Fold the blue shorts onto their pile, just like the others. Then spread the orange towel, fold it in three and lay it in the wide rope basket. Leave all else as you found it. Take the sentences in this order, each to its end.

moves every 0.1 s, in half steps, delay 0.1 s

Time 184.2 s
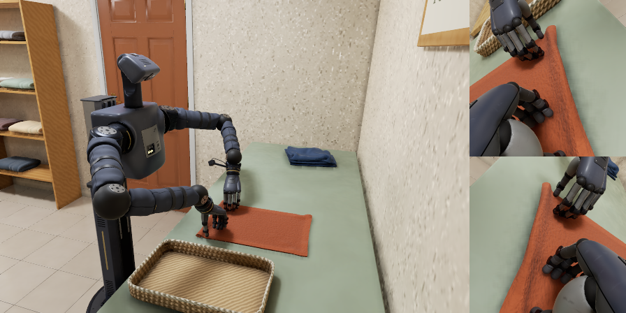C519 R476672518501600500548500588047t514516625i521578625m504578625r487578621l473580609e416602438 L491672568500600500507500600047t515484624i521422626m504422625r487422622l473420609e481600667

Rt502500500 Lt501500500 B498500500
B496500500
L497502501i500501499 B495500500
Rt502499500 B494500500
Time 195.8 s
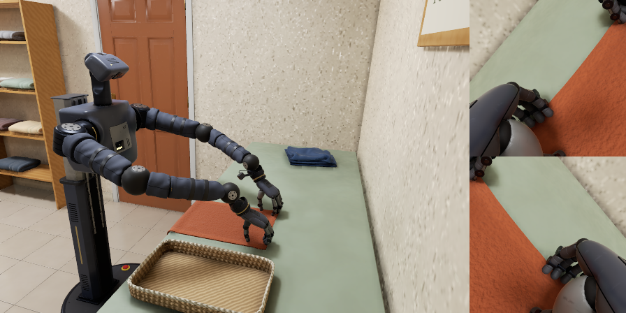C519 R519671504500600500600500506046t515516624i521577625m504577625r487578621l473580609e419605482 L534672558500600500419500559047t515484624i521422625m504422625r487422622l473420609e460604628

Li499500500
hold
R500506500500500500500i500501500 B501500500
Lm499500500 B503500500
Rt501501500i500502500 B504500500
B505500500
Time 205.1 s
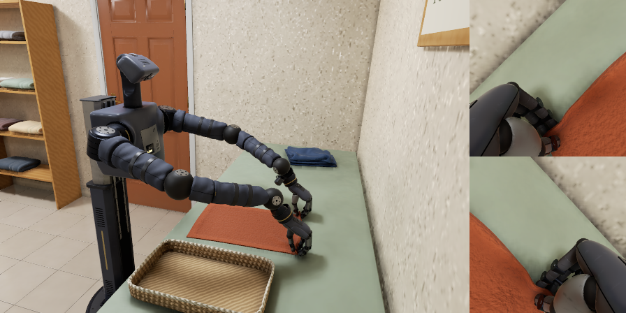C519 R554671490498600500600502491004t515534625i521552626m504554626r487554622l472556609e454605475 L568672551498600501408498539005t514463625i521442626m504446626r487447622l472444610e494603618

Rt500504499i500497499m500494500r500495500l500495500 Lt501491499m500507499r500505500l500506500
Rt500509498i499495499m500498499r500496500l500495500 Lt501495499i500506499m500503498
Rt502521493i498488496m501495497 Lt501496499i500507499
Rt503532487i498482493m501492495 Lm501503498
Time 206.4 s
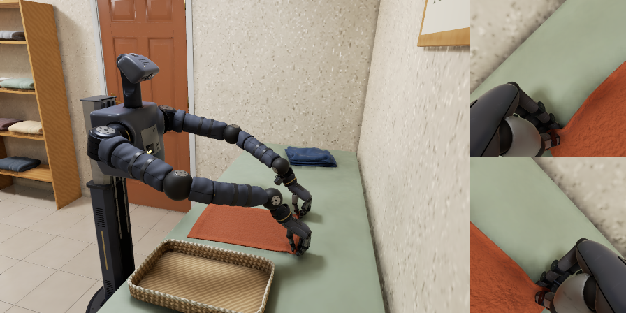C519 R553671489498600500600502491000t515537625i521552626m504551626r487547622l472548609e454605473 L567671551499600501408498539000t515461625i522447626m504449626r487453622l472451610e495603620

R476472505500500493500 L476472505497500494500
R474472506498500492500e478480462 L474472508498500492500e503478539
R473470507498500492500 L474470508498500492500
R472468509498500492500 L472470509498500492500
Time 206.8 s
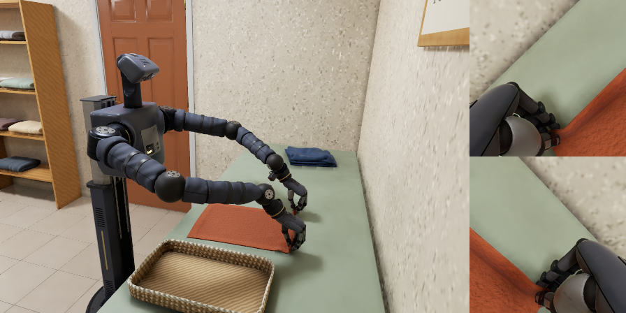C519 R549666490504600499600496491000t515537625i521552626m504551626r487547622l472548609e449602465 L563666553504600499408504539000t515461625i522447626m504449626r487453622l472451610e495599628

R470468508497500489500 L468468507499500490500
R465466508497500489500 L465466508497500489500
R463468509497500489500 L464468510497500489500
R462470510498500487500 L463470511496500486500
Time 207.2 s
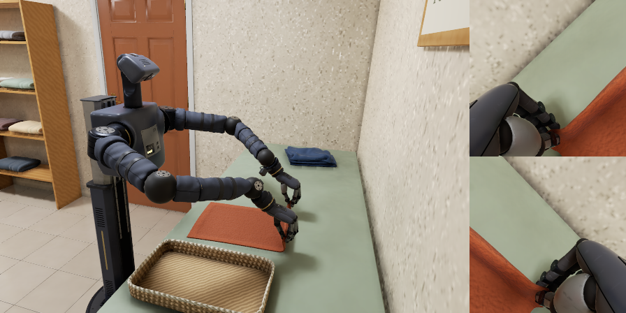C519 R543659492512599497599488491000t515537625i521552626m504551626r487547622l472548609e443599457 L557659554512599497409512539000t515461625i522447626m504449626r487453622l472451610e494596636

R461472512498500487500 L462472510496500486500
R459472511495500488500 L459472511498500487500
R459474511496500486500e471494474 L459474511498500487500e492492530
R457480510496500486500 L457480510496500486500e491494532
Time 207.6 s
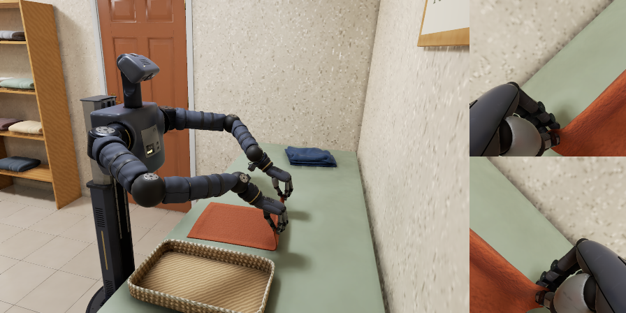C519 R535653494521598494597478492000t515537625i521552626m504551626r487547622l472548609e436599450 L549653556522598495410522538000t515461625i522447626m504449626r487453622l472451610e492595644

R457488510496500486500 L457488510496500486500
R456498512496498486500 L458498513496500486500
R456506512496500486500 L459506511496500486500
R459512511496500486500 L459514511496500486500
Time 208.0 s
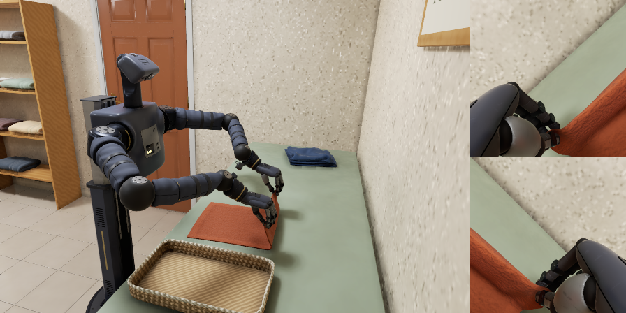C519 R526650496532594492594468493000t515537625i521552626m504552626r487547622l472548609e430600446 L541650558532595492413532537000t515460625i522446626m504449626r487453622l472451610e490596650

R459518511496500486500 L457518510496500486500
R459522511498500487500 L459522511498500487500
R459522511498500487500 L460522509498500487500e491522511
R462524510495500488500 L462526510498502487500e491522508
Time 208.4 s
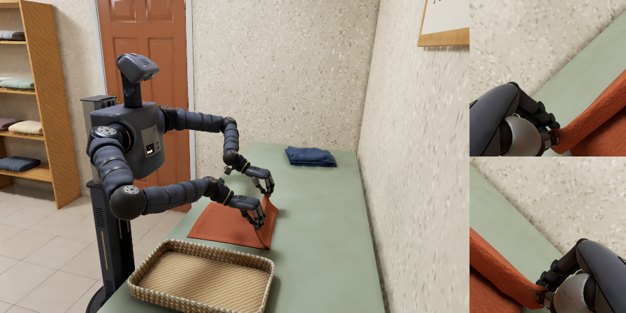C519 R518653498541591490590458493000t515538624i521552626m504552626r487547622l472548609e424606443 L532653561541591490417542536000t515460625i522446626m504448626r487453622l472451610e488602654

R464528510495500488500 L464528510497502489500
R465530508497500489500e480522498 L466530511497500489500
R467532509499500490500 L467532509497500489500
R470530508499500490500 L470532508497500489500
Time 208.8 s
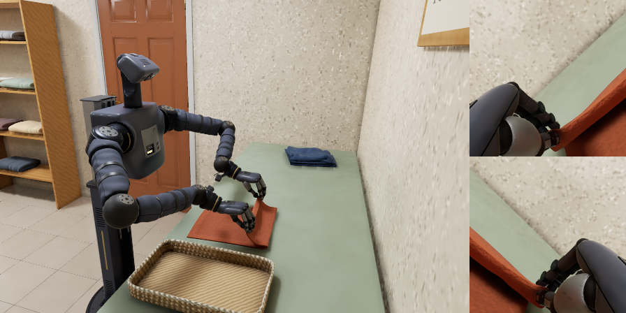C519 R510658500549586487586450494000t515538624i521552626m504552626r487547622l472548609e419611443 L525658563549586488421550536000t515460625i522446626m504448626r487453622l472451610e485607656

R470530508498500492500 L473530507498500492500
R475528507498500492500 L476526505498500492500
R478526506498500492500 L478524506498500492500
R481522505497500494500 L481524505499500495500
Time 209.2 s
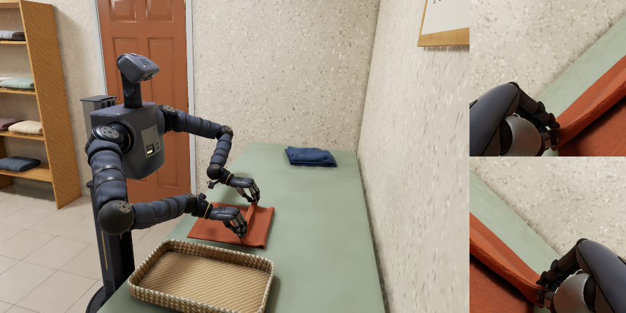C519 R504664502555582486583444495000t515538624i522552626m504552626r487547622l472548609e415617443 L519664564555582486425556535000t515460625i522446626m504448626r487453622l472451610e483614656

R484518504499500495500 L484520504499500495500e496512495
R491510504
L497504501
R500500500
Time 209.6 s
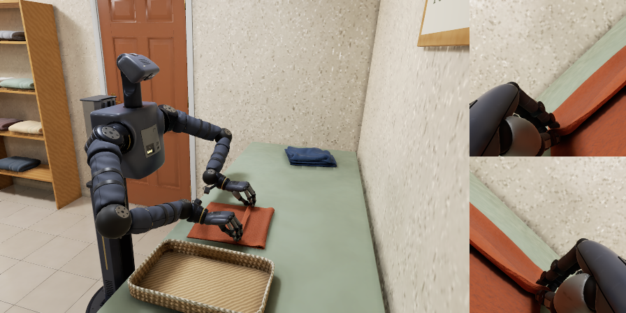C519 R501668502558580485580441496000t515538624i522552626m504552626r487547622l472548609e413620444 L516668565558580486427559534000t515460625i522446626m504448627r487453622l472451610e482617656

hold
Rt504531485l500501500 Lt504467484i497519491
R498498499t502521491i499489495m500497497r500506501l498506501 L497498501t502478490i498510495m500503496r499493501l499494501
R497496501t501499498i500507499m500511499r499516501l498516501 L495496501t500502498i499493499m500491499r499482501l498483501
R495496501t500483500i499518500m500523501r499527502l499523501 L495496501t500519500i499484500m500480500r500477501l499478500
R495496501t500479501i499520499m500520500r500518500l502522499 L495496501t500524500i499482499m501482500r500480499l501479499
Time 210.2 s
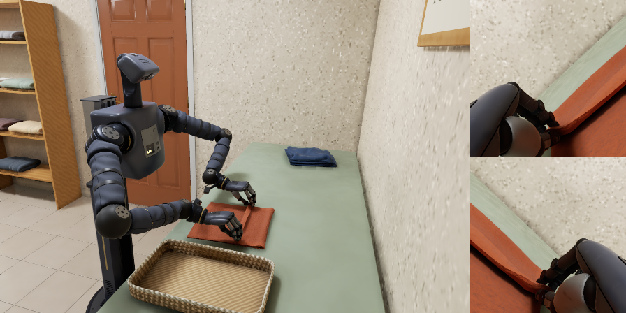C519 R501668503558580485580441496001t515539624i522555626m504555626r487553622l470555610e413620444 L515668565558580486427559534000t515459624i522444626m503445626r486446623l471445610e482617656

R495498501t500481501i499517499m500513499r501508498l502512499 Lt500521500i499484499m501486499r501489499l502488499
R495496501t500492500i500507499r501504498l502506499 L496498502t500508500i500493499m500494499r501494499l502494499
R495496501t500499500m500500499 L495496501i500498500
R495496501 L495496501i500501500
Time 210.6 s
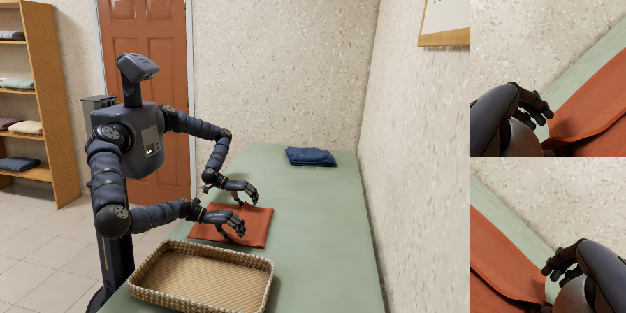C519 R499667503558580485580441495041t515519624i521575625m504575625r487571621l472575610e412620443 L514667565558580486427559534041t515481624i521425625m504426625r487427622l472425610e481617656

R495498501 L495496501t500499500l500499500
R496498500 L495496501
R496496500 L495496501
R495496501 L496498502
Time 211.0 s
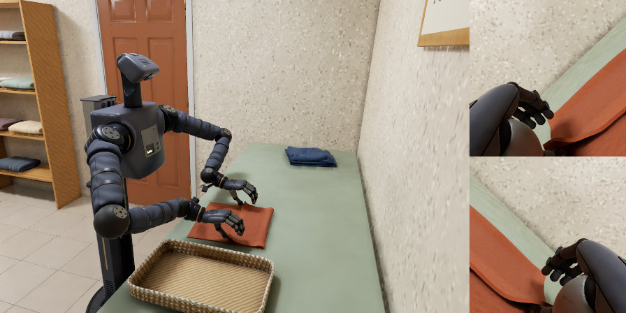C519 R498667503558580485580441495040t515519624i521574625m504574625r487574621l473576609e412620443 L513667565558580486427559534040t515481624i521426625m504426625r488425622l473423609e481617657

L497498501
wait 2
L500500500
R500498500
R500490500e505484499 L500490500e501490498
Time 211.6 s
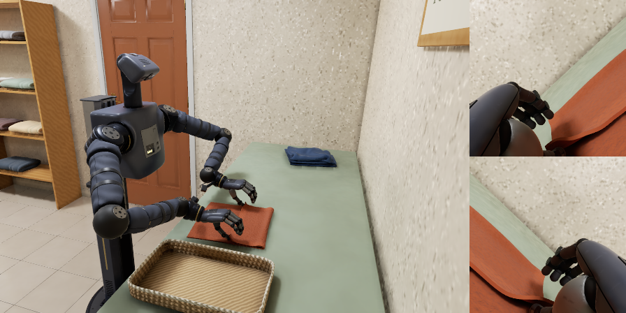C519 R498666503558580485580441495040t515519624i521574625m504574625r487574621l473576609e412620443 L512666565558580486427559534040t515481624i521426625m504426625r488425622l473423609e481617657

R500474500e505468499 L500474500e501472498
R500458500e503458499 L500458500e501458498
R499450502e498456499 L497450501e500454500
R500450500e498454499 L499450502e500456500
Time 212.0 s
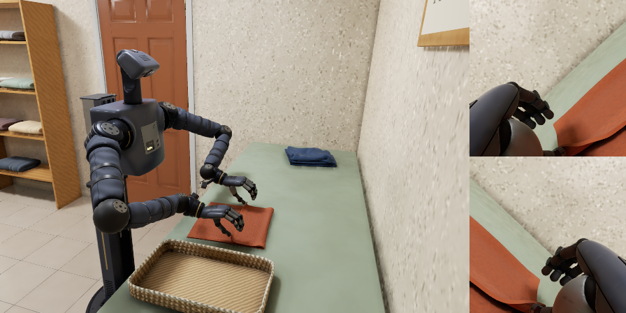C519 R498661503558580485580441496040t515519624i521574625m504574625r487574621l473576609e412614443 L513661565558580486427559534040t515481624i521426625m504426625r488425622l473423609e481612657

R500460500e500458500 L500460500e500458500
R500476500e502468501 L501476498e499470497
Re500486500
L500500500
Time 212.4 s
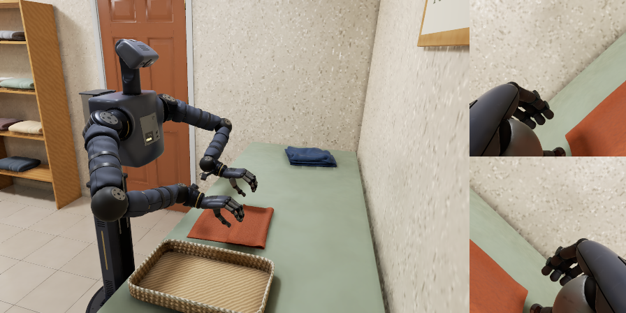C519 R498652503558580485580441496040t515519624i521574625m504574625r487574621l473576609e412605443 L512652565558580486427559534040t515481624i521426625m504426625r488425622l473423609e481603657

hold
hold
hold
R489498503500498504500 L489498503501500505500
